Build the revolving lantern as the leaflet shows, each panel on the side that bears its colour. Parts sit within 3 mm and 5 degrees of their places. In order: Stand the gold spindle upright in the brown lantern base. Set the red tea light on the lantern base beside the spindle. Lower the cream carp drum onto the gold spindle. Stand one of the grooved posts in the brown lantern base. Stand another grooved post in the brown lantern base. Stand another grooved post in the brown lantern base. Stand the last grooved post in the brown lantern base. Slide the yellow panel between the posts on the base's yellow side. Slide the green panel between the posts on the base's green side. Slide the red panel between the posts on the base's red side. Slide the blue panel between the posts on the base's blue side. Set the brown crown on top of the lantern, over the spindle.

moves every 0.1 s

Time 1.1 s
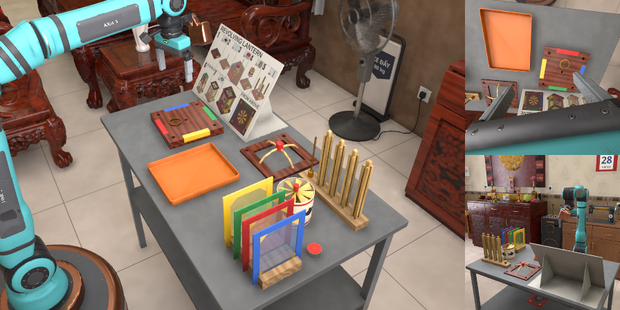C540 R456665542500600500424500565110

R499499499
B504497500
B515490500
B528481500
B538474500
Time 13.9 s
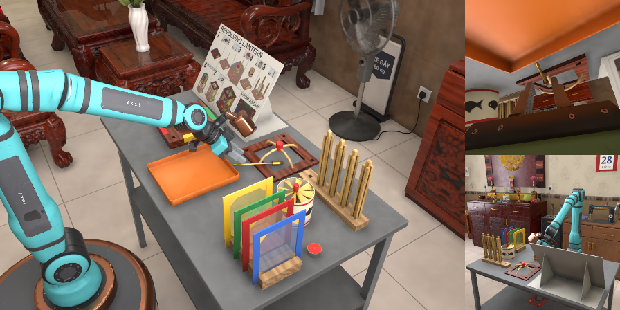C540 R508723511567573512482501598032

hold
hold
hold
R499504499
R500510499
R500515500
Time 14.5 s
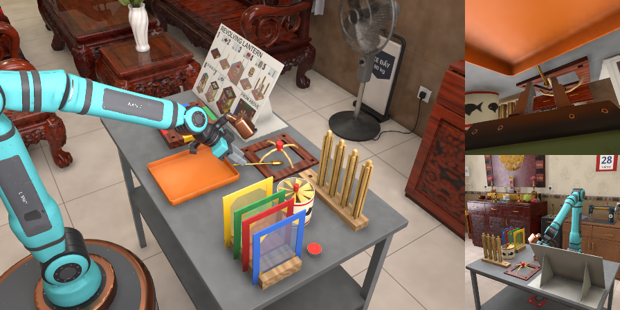C540 R509726510567573512482501598032

R500516500
R499514500
R499510499
hold
hold
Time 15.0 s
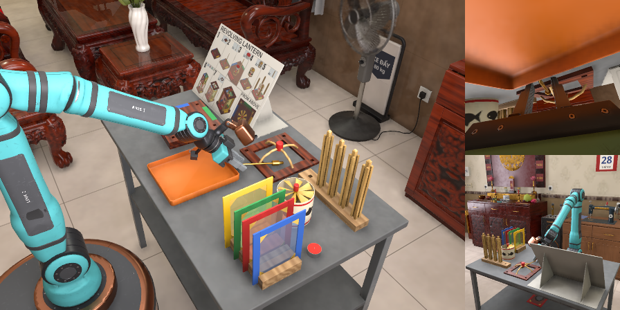C540 R509731510567573512482501598032

R499499500
R499499500500501500468
hold
hold
hold
R500498500
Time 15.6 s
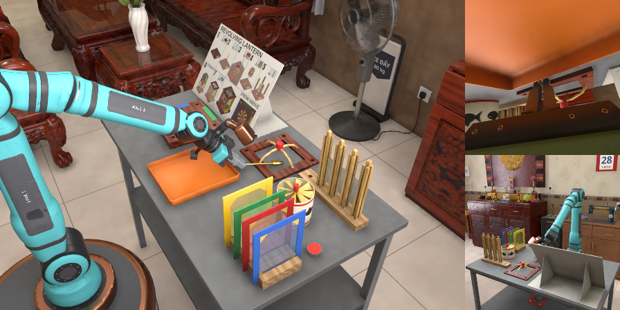C540 R509731510567573511483501599005

R500493500
R499487500
R499476499500500501500
R499466499500500503500
R500458499499500508500
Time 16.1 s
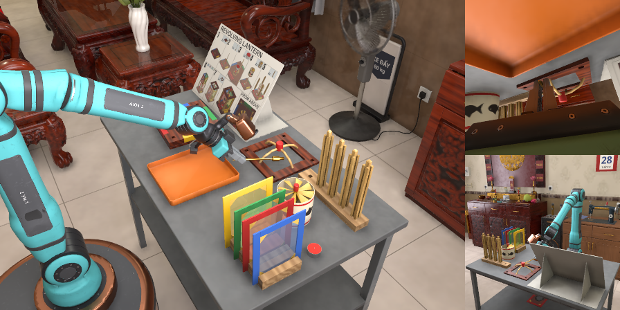C540 R509724510566574511483500599005

R500455500498500514500
R500456501497500518500
R500461501497500520500
R499465503497502520500
R498469504497504520500
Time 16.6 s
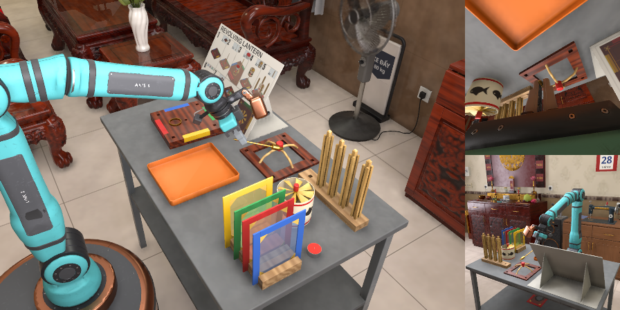C540 R509706511544590507484500599005

R497472507497507519500
R497475508498509518500
R498478509499511518500
R498480508499512518500
R498483508500512517500
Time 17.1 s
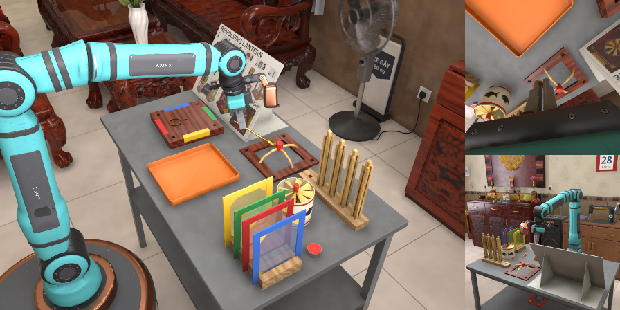C540 R508695515516599501498500600005

R498484507500512517500
R498485505501512517500
R498486504501512517500
R497487502502512517500
R497488501503512517500
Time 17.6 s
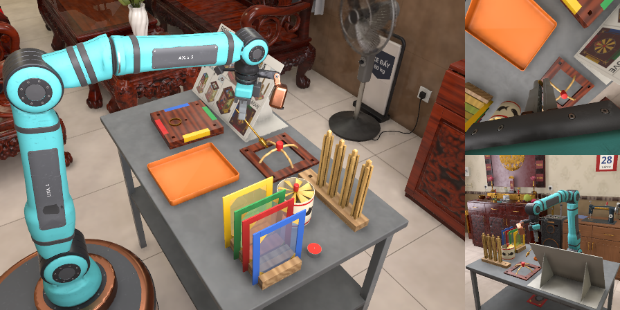C540 R507689517491600501515500599005

R497488498504512517500
R497489497504512517500
R496491496505512517500
R496492495505512517500
R496493493506512516500
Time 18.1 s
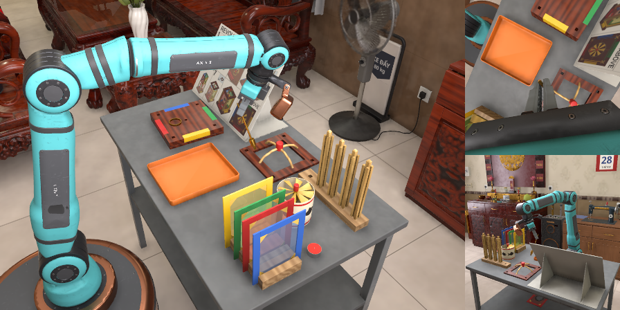C540 R506684516464592514535500594005

R495493491506512516500
R494494489507512515500
R494496489508513514500
R494497489507512512500
R494497490506510510500
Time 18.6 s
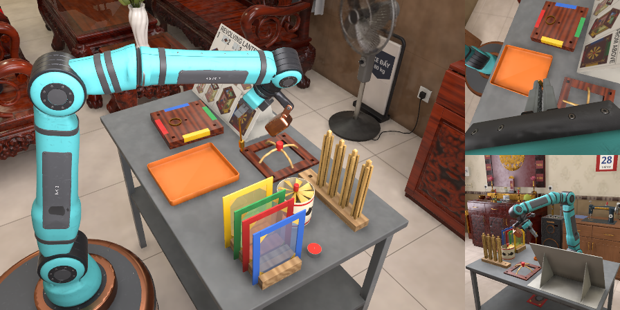C540 R504682512448579532553500585005

R496498494504506506500
R497498497502503503500
hold
hold
R499499500
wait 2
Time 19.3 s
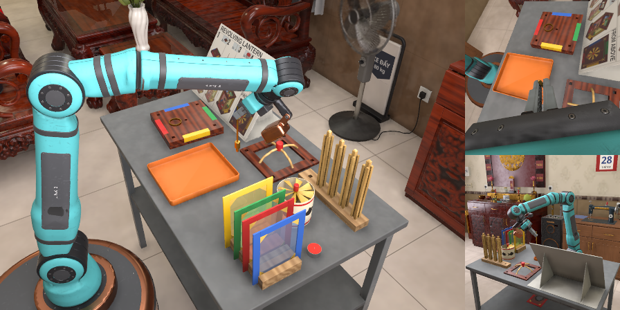C540 R503682510446575538557500582005

hold
R498499500
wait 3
R494498505
R489497511
R478495522
R469494531
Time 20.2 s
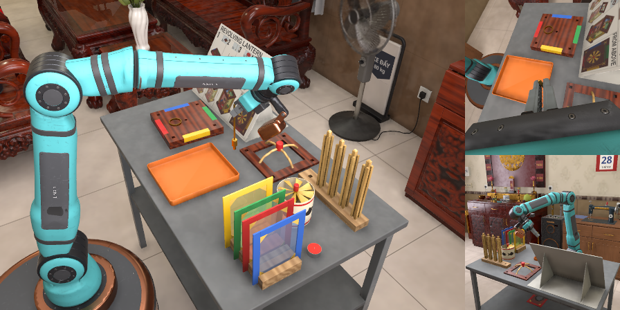C540 R500682514445575538557500582005

R462496540500501500500
R460500546
R460505550
R460507552500501500500
R461509552
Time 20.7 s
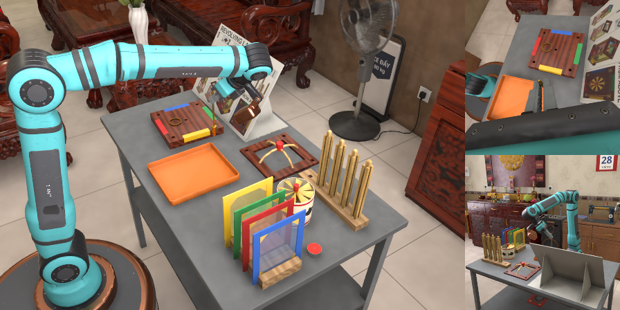C540 R482683535446575538558501582005

R462510552500502500500
R463510552
R463511552501502500500
R463511551
R465511549
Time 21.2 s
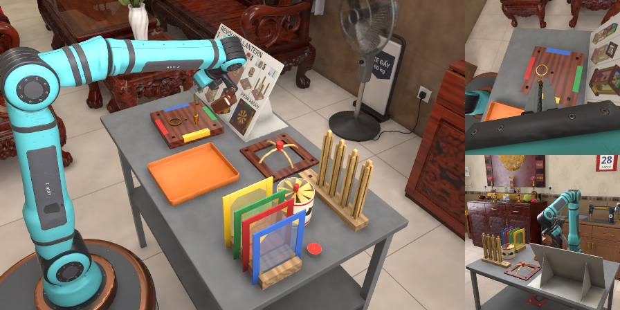C540 R465688558446575539559501580005

R471509541
R478507531
R485505520
R490503513
R495502507
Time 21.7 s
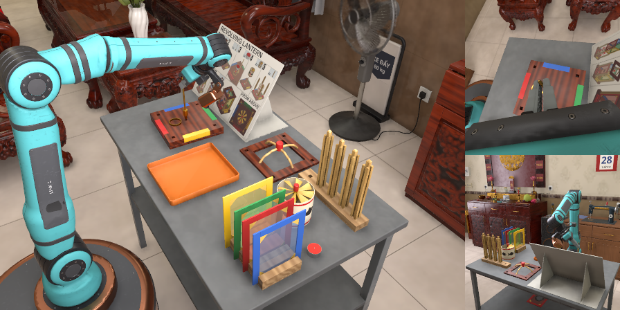C540 R456692572447575539560500580005

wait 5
R500498499
hold
hold
hold
R499499499
R500499498
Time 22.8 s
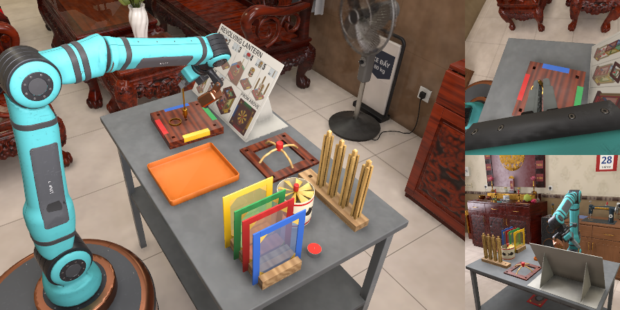C540 R455692573447575540560500580005

R500500498
R500502498
R500504499
R500505499
R499505499
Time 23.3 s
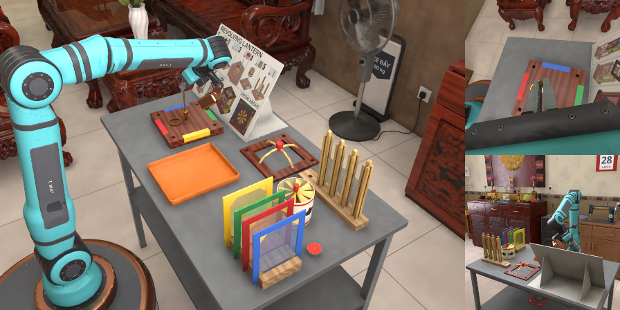C540 R456694572447575540560500580005

R499505499
R499505499
R499504499
R499504499
R499504499
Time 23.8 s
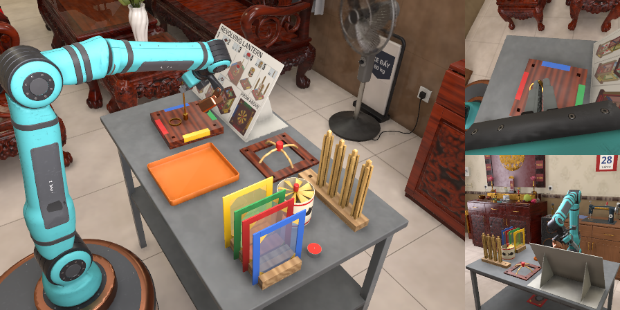C540 R455697572447575540560500580005

R499505500
R500503500499500500500
hold
hold
hold
R499500499500500499517
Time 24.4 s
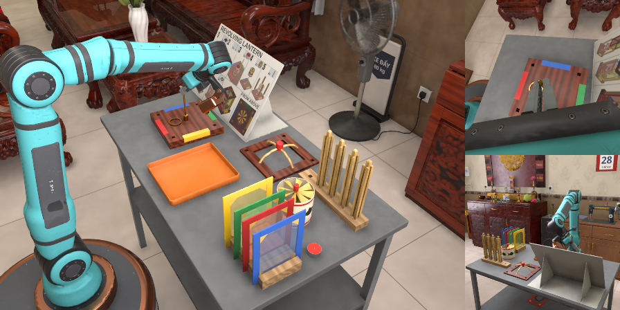C540 R456698572446575539560501580005

hold
hold
hold
R499498499
R499492499
R499485500
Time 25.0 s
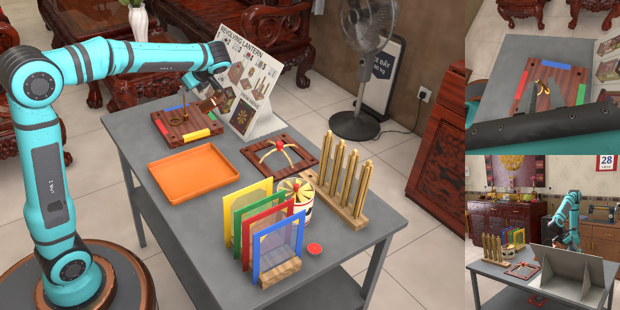C540 R456698572447575539560500580022

R499472500
R500461498
R503453491
R508451483500499500500
R515457470500498499500
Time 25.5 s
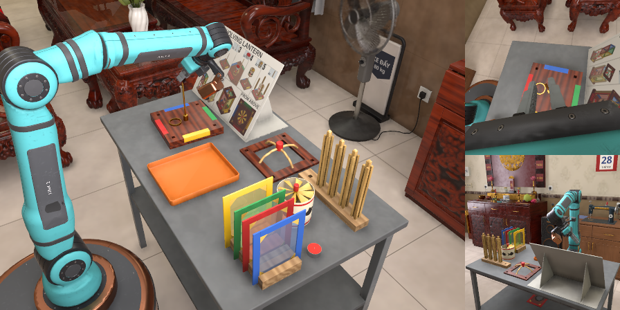C540 R457681570447575539560500580022

R521465460499497499505
R525476451499496499500
R529485447498495498505
R531493445498494498500
R533498444498494497504
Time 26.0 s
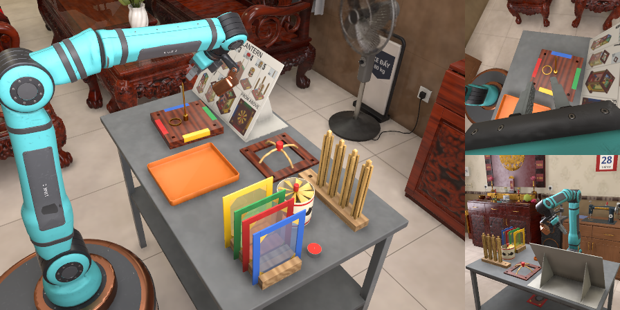C540 R469670548447577535555500584031

R534502445498493497500
R535504445498493497504
R537505447498492497500
R538506448497493496503
R540507450497493496500
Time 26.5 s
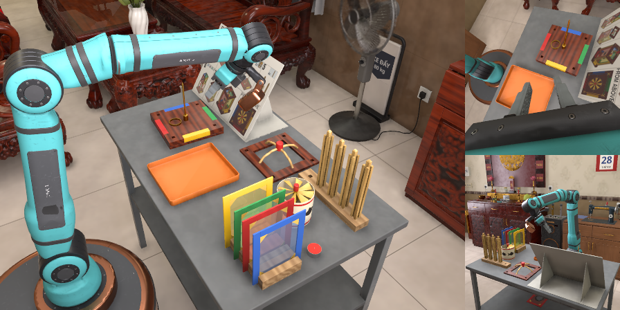C540 R486672524447581527546500589042

R541507451498493496504
R542507452498492497500
R543508452498492497503
R543508453498493496500
R544508453498493496505
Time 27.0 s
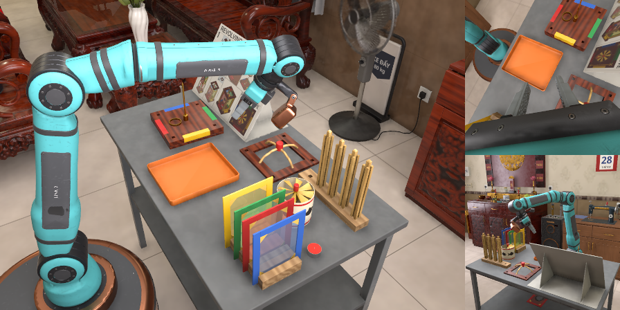C540 R504675504449584520536500593049

R543509453498493496500
R543509453498493496500
R542510452499493496500
R541510451499493496500
R539512449498492496500
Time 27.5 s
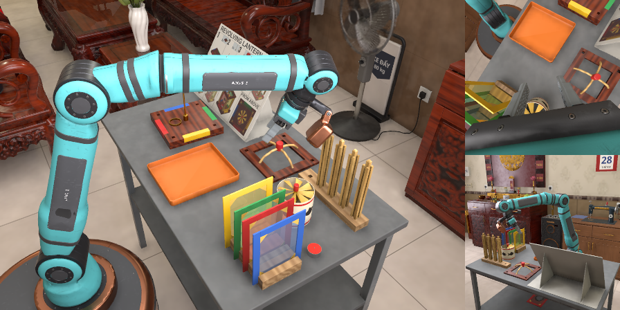C540 R526680481453587513525499597054

R537512448498492496500
R534513447499493496500
R531515445499493496500
R527518444499493496500
R525520444499493496500
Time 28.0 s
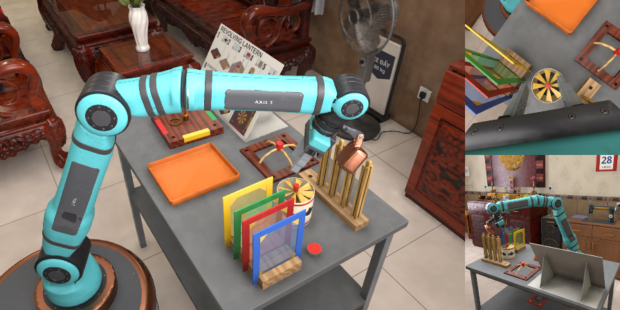C540 R542686456457590507514500599054

R522525445499494497500
R519530447499494497500
R515538451499495497500
R512543456499496497500
R509550464
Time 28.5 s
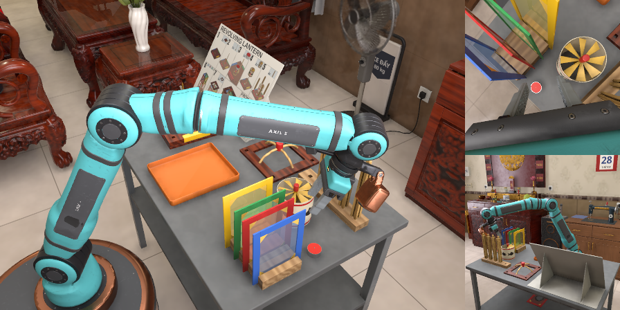C540 R551701433460592503507500600054

R507554473500498499500
R503552482
R501544490
R500532496
R499520498
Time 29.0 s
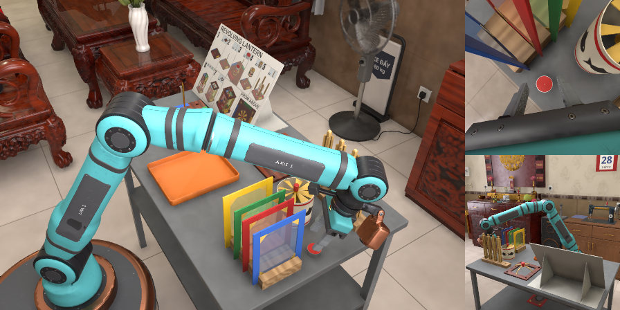C540 R554723425460592502505500600054

R499509499
hold
R499499500
hold
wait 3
R498498501
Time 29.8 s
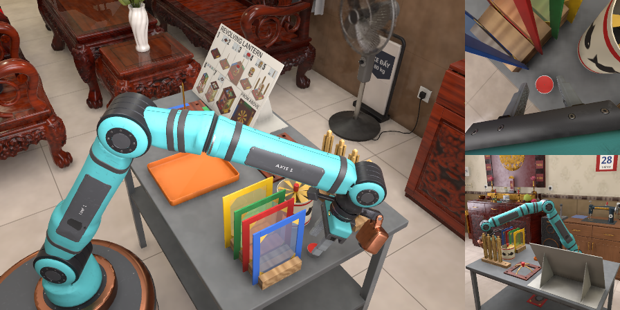C540 R553726425461592502505500600054

hold
hold
R499498500
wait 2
R500502500
R501507500
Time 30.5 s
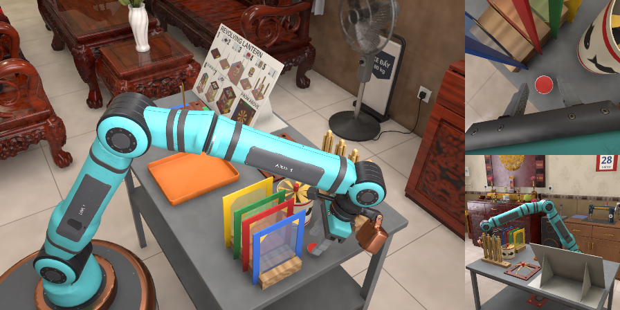C540 R554726425461592502505500600054

R501512500
R500515500
R499513500
R499510500
hold
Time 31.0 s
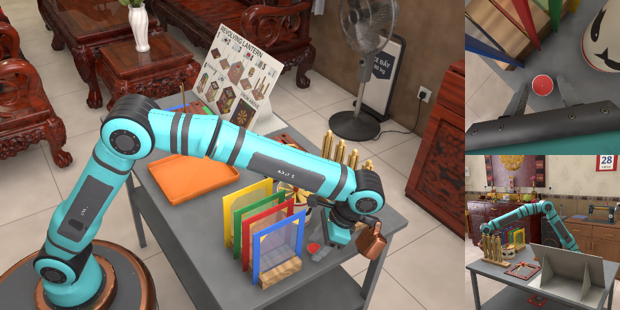C540 R554732425461592502505500600054

hold
hold
R499499500500500500478
hold
hold
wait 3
